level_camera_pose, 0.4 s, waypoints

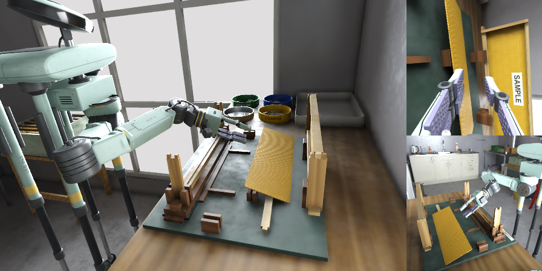R 103 389 863, 91 40 -7, 37 -90 -24, 34. Base. Camera 514, -4 41 91, 99 10 0
R526597466591540493537410476034 B500500500

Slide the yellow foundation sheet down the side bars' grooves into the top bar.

R528610465594534501534407488034
